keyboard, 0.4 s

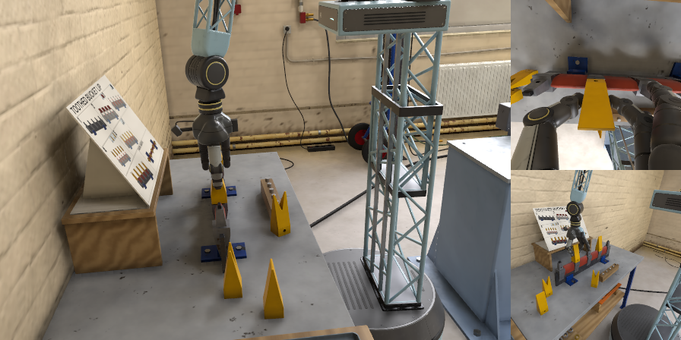R -122 461 1109, 1 100 1, -11 -1 99, 35, tips 0 -30 175, 30 96 176, 0 28 178, -30 98 176. Camera 660, -2 37 93, 100 4 0

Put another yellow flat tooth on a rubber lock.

> f4 x15 thumb 0 -3 1 middle 0 5 3
